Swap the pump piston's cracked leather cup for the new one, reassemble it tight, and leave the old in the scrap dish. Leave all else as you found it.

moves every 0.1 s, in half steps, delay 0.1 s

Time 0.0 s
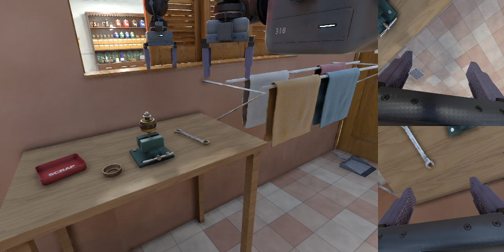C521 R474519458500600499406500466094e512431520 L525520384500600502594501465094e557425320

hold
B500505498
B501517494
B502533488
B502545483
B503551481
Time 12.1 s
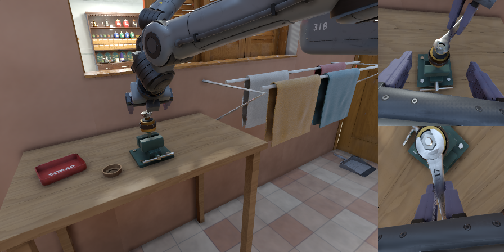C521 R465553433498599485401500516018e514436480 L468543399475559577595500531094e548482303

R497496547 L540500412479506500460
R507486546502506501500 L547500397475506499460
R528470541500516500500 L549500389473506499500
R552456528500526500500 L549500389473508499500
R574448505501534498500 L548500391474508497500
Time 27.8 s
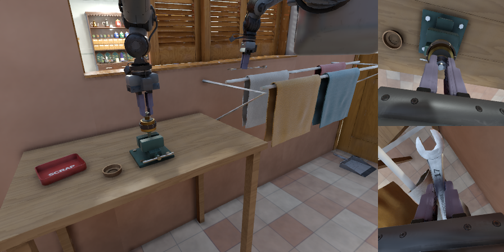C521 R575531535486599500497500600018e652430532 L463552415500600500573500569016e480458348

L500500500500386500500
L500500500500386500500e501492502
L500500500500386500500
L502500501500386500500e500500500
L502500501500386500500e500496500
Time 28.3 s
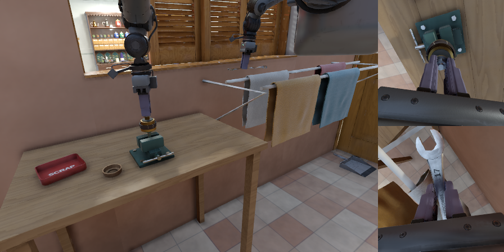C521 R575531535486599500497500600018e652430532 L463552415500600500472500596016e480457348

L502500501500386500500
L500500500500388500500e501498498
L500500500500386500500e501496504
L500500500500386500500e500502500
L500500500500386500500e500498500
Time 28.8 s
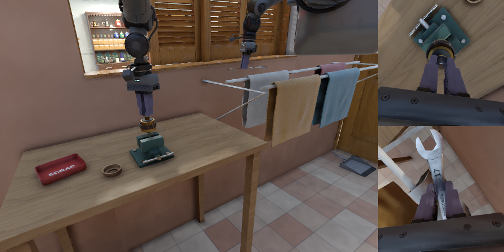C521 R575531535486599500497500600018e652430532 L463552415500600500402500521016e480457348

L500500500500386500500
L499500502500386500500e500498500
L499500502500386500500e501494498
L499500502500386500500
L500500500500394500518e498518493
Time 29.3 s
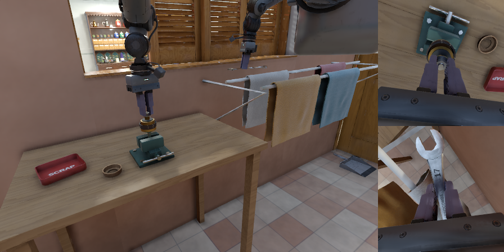C521 R575531535486599500497500600018e652430532 L463552415500600499436500423016e480458348

L500500500502430501500
L500500500502466501500
L500500500500488500500
hold
hold
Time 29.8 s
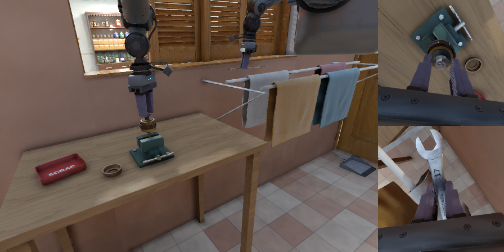C521 R575531535486599500497500600018e652430532 L463552415500600500466500406034e480460348

hold
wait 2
L499500502500548500500e501486502
L499500502500596500500
L500500500500612500500
L500500500500614500500e503480505
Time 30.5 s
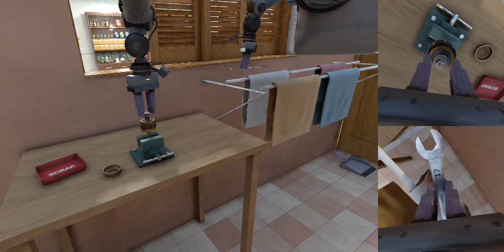C521 R575531535486599500497500600018e652430532 L463552415500600500420500439034e480457348

L500500500500612500500
L500498500500612500500e504476507
L500500500500614500500
L499500502500614500500
L500500500500612500500e505476510
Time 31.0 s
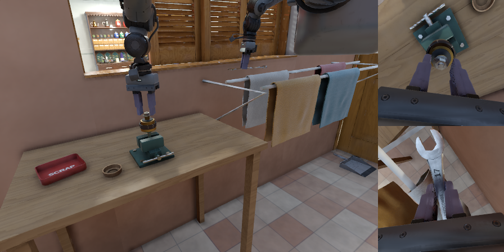C521 R575531535486599500497500600018e652430532 L463552415500600500409500542034e481451351

L500500500500612500500e503488505
L500500500500614500500
L500500500500614500500e499504498
L500498500500614500500
L501500498500612500500e500500500
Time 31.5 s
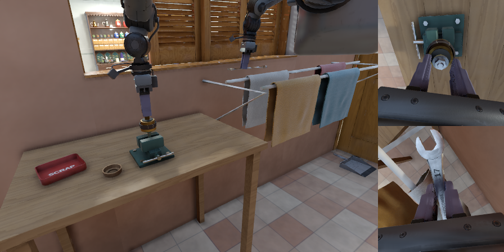C521 R575531535486599500497500600018e652429532 L463552415500600500494500600034e481449351

L499500502502612501500e500502500
L500502500500612500500
L500500500500614500500e500500500
L500498500500614500500e499506498
L500500500500612500500e499506498
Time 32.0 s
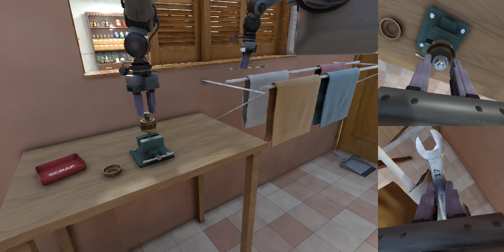C521 R575531535486599500497500600018e652430532 L463552415500600500590500543034e481450351

L500500500500612500500
L500500500500614500500e500500500
L500500500500614500500
L500502500500612500500e499502496
L499498502500606500475
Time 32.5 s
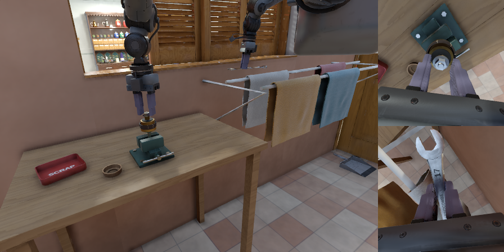C521 R575531535486599500497500600018e652430532 L463552415500600500586500449034e481449351

L500500500500570500500
L500500500500532500500
hold
L500500500500502500500
hold
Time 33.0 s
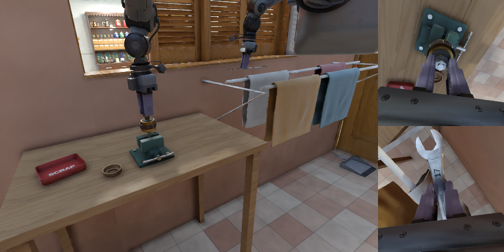C521 R575531535486599500497500600018e652430532 L463552415500600500564500423017e482448352

hold
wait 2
L500498500500452500500
L500498500500404500500
L500498500500388500500
L500498500500388500500
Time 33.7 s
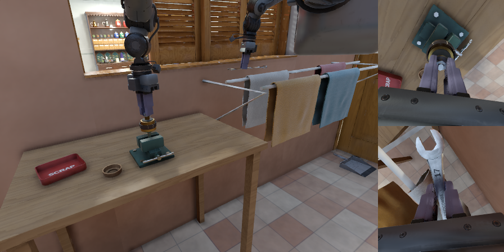C521 R575531535486599500497500600018e652430532 L463552415500600500592500460016e481452350

L500498500500386500500
L500498500500386500500
L500498500500388500500
L500498500500388500500e500502500
L500498500500386500500e501492502
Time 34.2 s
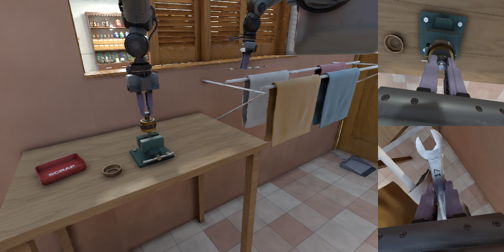C521 R575531535486599500497500600018e652430532 L463552415500600500578500562016e480457349

L500498500500386500500
L500498500500386500500e501498498
L500498500500388500500
L500500500500388500500e500500500
L500498500500386500500e501492504
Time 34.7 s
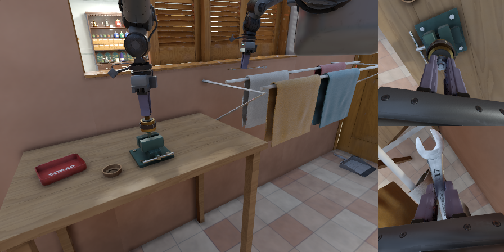C521 R575531535486599500497500600018e652430532 L463552415500600500482500598016e480457348

L500498500500386500500
L502498501500388500500e500500500
L500498500500388500500e501492502
L500500500500386500500
L500498500500386500500e500500500
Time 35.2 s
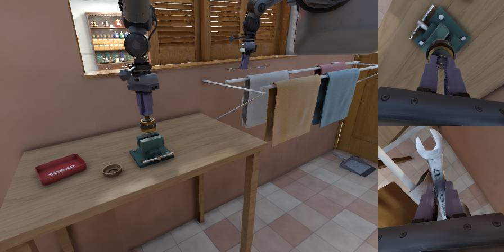C521 R575532535486599500497500600018e652430532 L463552415500600500405500531016e480458348

L500500500500386500500
L499500502500386500500e501494504
L499498502500388500500e501490502
L500500500500388500500
L500500500500394500518
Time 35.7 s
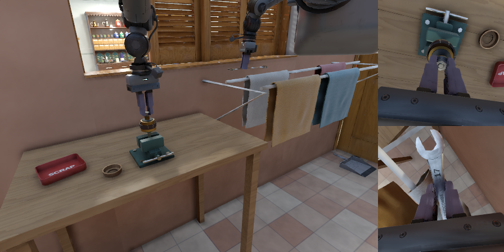C521 R575532535486599500497500600018e652430532 L463552415500600500428500430016e480458348

L500500500500428500500
L500500500500466500500
hold
hold
hold
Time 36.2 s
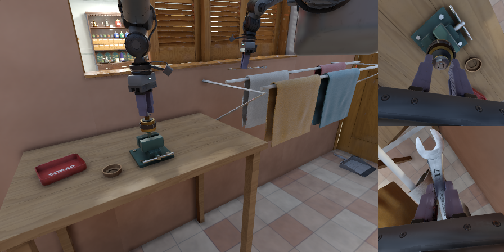C521 R575531535486599500497500600018e652430532 L463552415500600500466500406034e480460348

hold
hold
L499498502500548500500e501486502
L499498502500596500500
L500500500500612500500e503478505
L501502498500612500500
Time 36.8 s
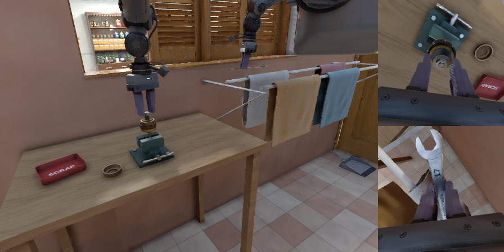C521 R575531535486599500497500600018e652430532 L463552415500600500420500439034e480457349

L500500500500614500500e504478509
L500500500500614500500
L500500500500614500500
L500500500500614500500e505476512
L500500500500614500500
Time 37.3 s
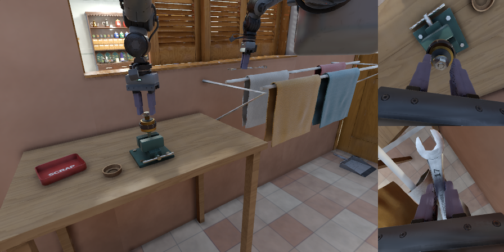C521 R575531535486599500497500600018e652430532 L463552415500600500409500542034e481451351

L499498502500614500500e501494502
L502498501500614500500
L500500500500612500500e499502496
L499500502500612500500
L500502500500614500500e500500500
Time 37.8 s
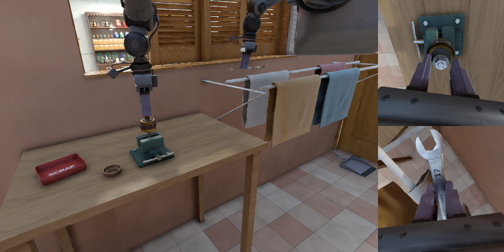C521 R575531535486599500497500600018e652430532 L463552415500600500495500600034e481449351

L500500500500614500500
L501500498500614500500e499504498
L500498500502614501500
L498500499500614500500e501498498
L499500502500614500500e499504502
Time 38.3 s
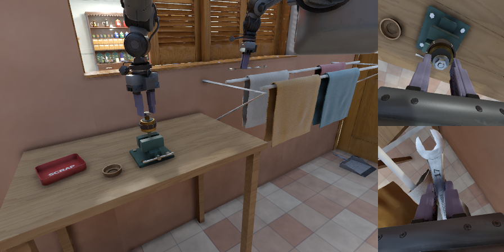C521 R575532535486599500497500600018e652430532 L463552415500600500586500550034e481449351

L500502500500614500500
L500500500500614500500e500500500
L500498500500612500500
L500500500500612500500e499504496
L500500500500608500475
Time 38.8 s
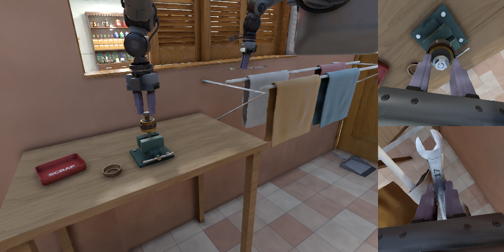C521 R575531535486599500497500600018e652430532 L463552415500600500585500447034e481449351

L501502498500572500500
L499498502500532500500
L500500500500510500500
hold
hold
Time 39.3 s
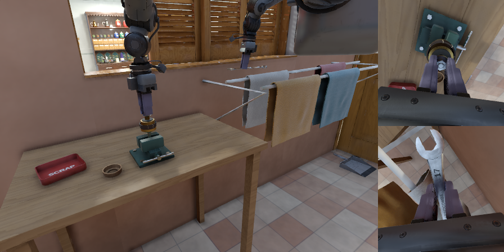C521 R575531535486599500497500600018e652430532 L463552415500600500562500422016e482448352

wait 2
L500500500500452500500
L500500500500404500500
L500500500500388500500
L500500500500386500500
L500500500500386500500
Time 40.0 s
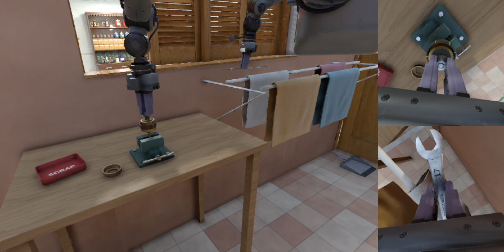C521 R575531535486599500497500600018e652430532 L463552415500600500598500478016e481454350

L500500500500386500500e497516495
L500500500500386500500
L500500500500386500500e499506496
L500500500500388500500e500500500
L500500500500388500500
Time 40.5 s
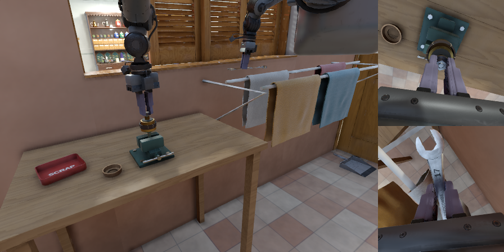C521 R575531535486599500497500600018e652430532 L463552415500600500564500577016e480457349

L500500500500386500500e501496498
L500500500500386500500
L500500500500386500500e500500500
L500500500500386500500e501494504
L500500500500386500500
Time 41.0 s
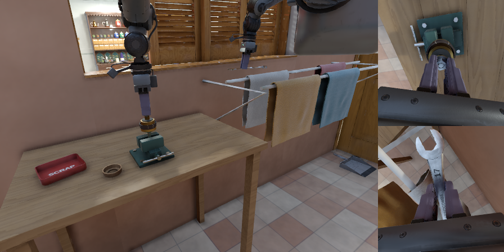C521 R575531535486599500497500600018e652429532 L463552415500600500462500593016e480456348

L500500500500386500500e501498498
L500500500500386500500
L500500500500386500500e499502502
L500500500500386500500e501492504
L500500500500386500500
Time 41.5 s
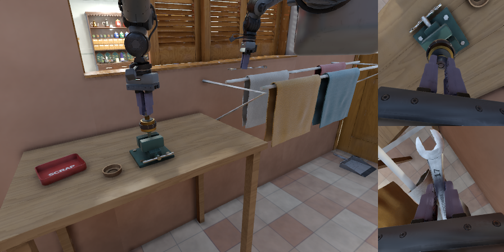C521 R575531535486599500497500600018e652429532 L463552415500600500400500510016e480456348

L500500500500386500500e500500500
L500500500500386500500e501494504
L500500500500386500500
L500500500500392500518
L500500500500428500500
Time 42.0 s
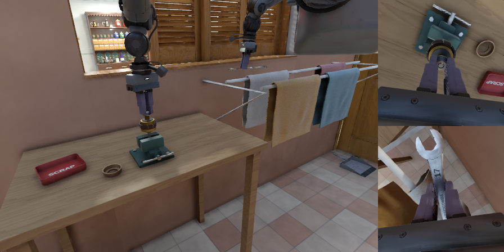C521 R575531535486599500497500600018e652430532 L463552415500600500445500417016e480459348

L500500500500468500500
L500500500500490500500
hold
hold
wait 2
L499500502500548500500e501486502
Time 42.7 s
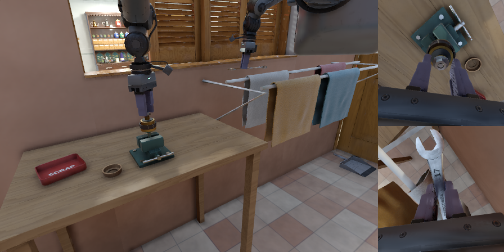C521 R575531535486599500497500600018e652430532 L463552415500600500466500406034e480460348

L499500502500596500500
L500500500500614500500e503478505
L501500498500614500500
L500500500500614500500
L500500500500614500500e504478507
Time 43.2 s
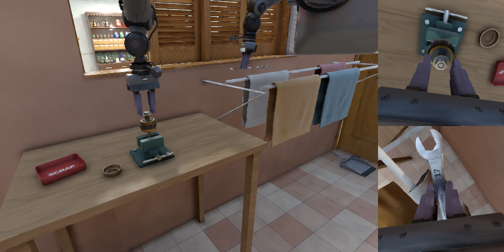C521 R575531535486599500497500600018e652429532 L463552415500600500405500468034e480455349

L499500502500614500500
L499498502500614500500
L500500500500614500500
L501500498500614500500
L500500500500614500500
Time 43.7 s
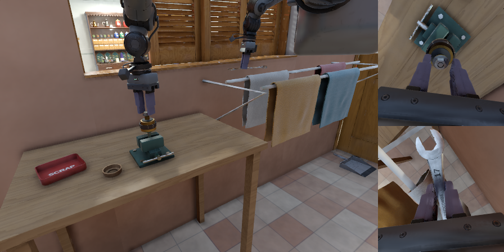C521 R575531535486599500497500600018e652430532 L463552415500600500428500569034e481449351

L499500502500614500500e499502502
L500500500500614500500
L501500498500612500500e499504496
L500498500500614500500
L500502500500614500500e499504498
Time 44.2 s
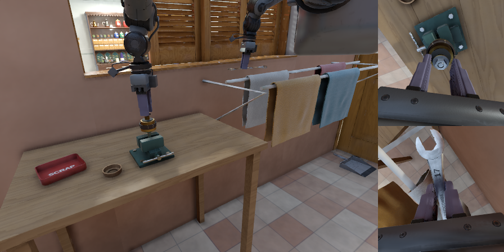C521 R575531535486599500497500600018e652430532 L463552415500600500528500596034e481449351

L499500502502614501500
L500500500500614500500e501498498
L500498500500614500500e500502500
L500500500500614500500
L500500500500614500500e500500500
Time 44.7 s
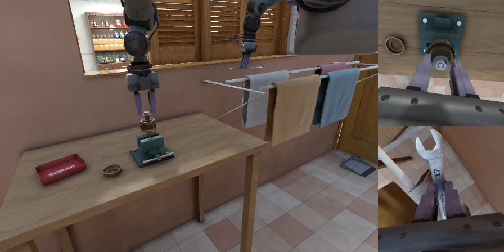C521 R575531535486599500497500600018e652430532 L463552415500600500598500519034e482449351

L500500500500614500500
L500502500500614500500e499506498
L500500500500606500475
L500500500500570500500
L499498502500532500500
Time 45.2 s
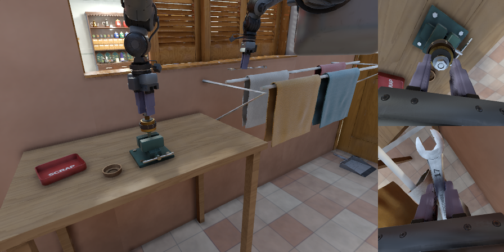C521 R575531535486599500497500600018e652430532 L463552415500600500568500426034e482448352

L500500500500510500500
hold
hold
hold
hold
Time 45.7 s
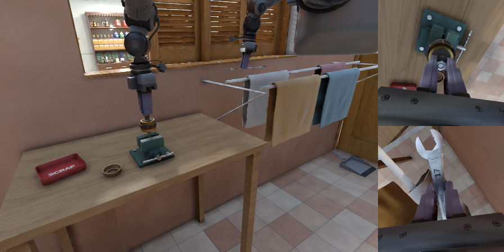C521 R575531535486599500497500600018e652430532 L463552415500600500561500421016e482448352

hold
L500500500500456500500
L500500500500412500500
L500500500500396500500
L500500500500394500500
L500500500500394500500
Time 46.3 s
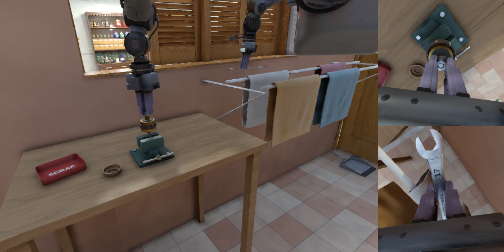C521 R575531535486599500497500600018e652430532 L463552415500600500598500483016e481453350

L500500500500396500500
L500500500500396500500e498514493
L500500500500394500500
L500500500500394500500e500498500
L500500500500396500500
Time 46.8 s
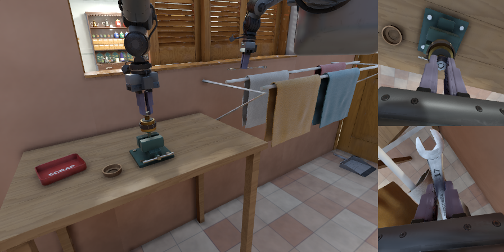C521 R575531535486599500497500600018e652429532 L463552415500600500568500574016e480456348

L500500500500394500500e500500500
L502500501500394500500e501492502
L502500501500396500500
L502500501500394500500e500500500
L502500501500394500500e501494504
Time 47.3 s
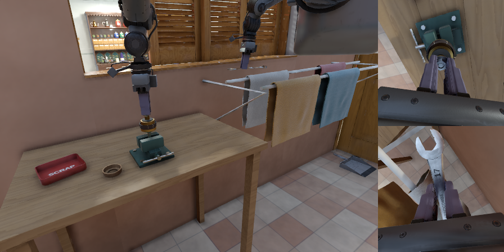C521 R575531535486599500497500600018e652430532 L463551415500600500474500596016e480456348

L502500501500394500500
L502500501500394500500e500502500
L502500501500396500500e501496498
L501500502500396500500
L501498502501402498500e501496498
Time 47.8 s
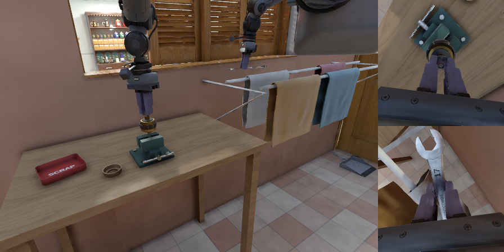C521 R575531535486599500497500600018e652430532 L463551415500600500405500530016e480457348

L500494500500438500500
L499490502
L499488502
L500488500
L500492500
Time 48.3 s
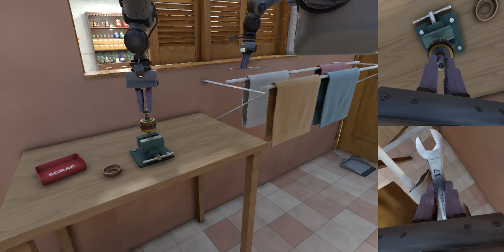C521 R575531535486599500497500600018e652430532 L463549415500600499400500503016e480455348

hold
hold
L498492506500518500500e502486507
L494486515500540500500e503478518
L486496535500566500500
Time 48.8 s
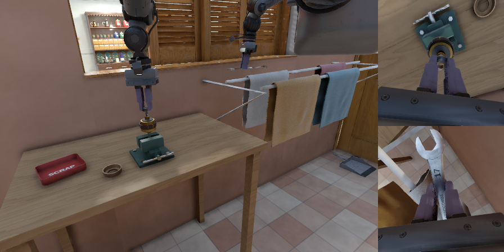C521 R575531535486599500497500600018e652430532 L462547416500600500402500518016e481452350

L481512553500586500500
L479526567500596500500
L476538570502598501500e506506587
L475550572502598501500e511516593
L474560569502596501500e512538589
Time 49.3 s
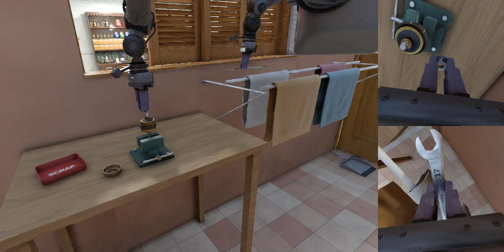C521 R575531535486599500497500600018e652429532 L456555434500600500452500587016e482454372

L477576566502594501500e513564583
L478588560501592502500e519580578
L485602546499580502500e525592572
L490606528499564502500e528594556
L496592513502538501500e522582533
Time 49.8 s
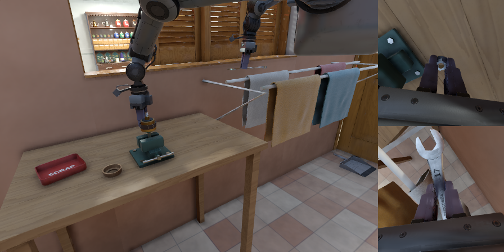C521 R575531535486599500497500600018e652430532 L451580448500600499528500596016e488476393

L498570501e516562517
L499546498
L499530498499500502511
L500516500
L500506500500500500500
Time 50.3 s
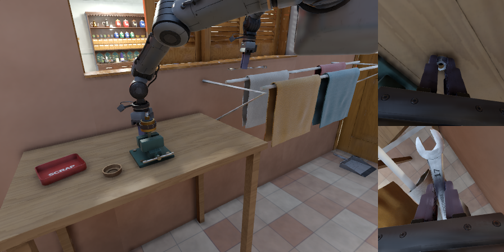C521 R575531535486599500497500600018e652429532 L451592448500600500534500594017e491486396

hold
hold
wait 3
L500482500
L501460498
L498438491504510509500e465454440
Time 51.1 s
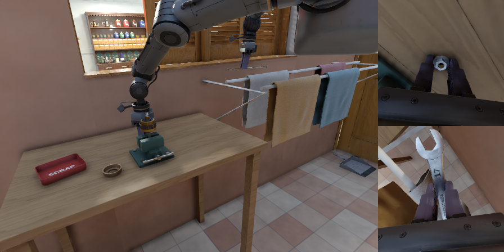C521 R575531535486599500497500600018e652430532 L451589448500600500534500594027e490483395

L501424482508520521500
L505418468513524527500e454438380
L512424460516528530500e464458367
L516428453520534533500e476474353
L519426443525538534500e492478333
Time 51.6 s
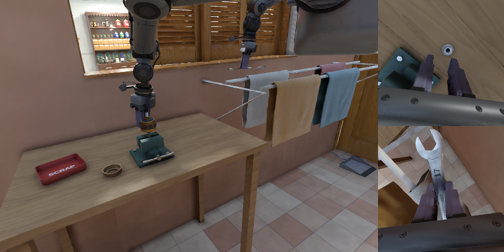C521 R575531535486599500497500600018e652429532 L452569440478597514553500585027e479469361

L523428434531542536500e512480316
L528432431534542535500e537492309
L532442432537544531500e563516304
L534454439544546529500e591532310
L530466446546544528500
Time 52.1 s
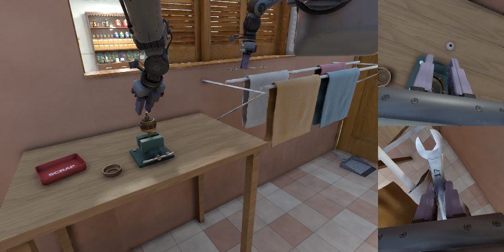C521 R575531535486599500497500600018e652429532 L459550423462575554582500558027e492470310

L518498468532530520500
L505528489514514508500
L499538502506506502500
L501534502502502501480
L502522499
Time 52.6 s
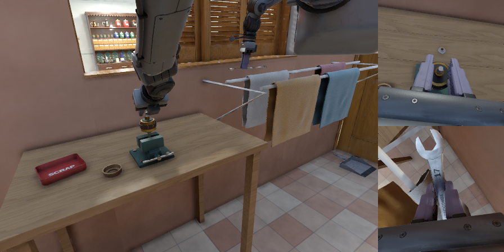C521 R575531535486599500497500600018e652429532 L462552417466559574591500542027e499476300

hold
hold
L500504500
hold
hold
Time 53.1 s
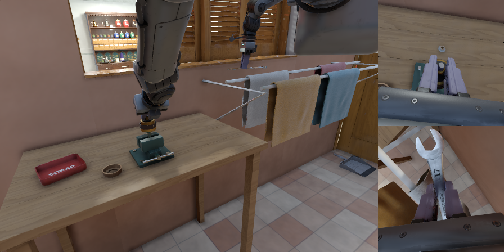C521 R575531535486599500497500600018e652429532 L462554417466558574591500542017e499476300

hold
L500486500
L500470500
L500456500
L498454499
L499452502
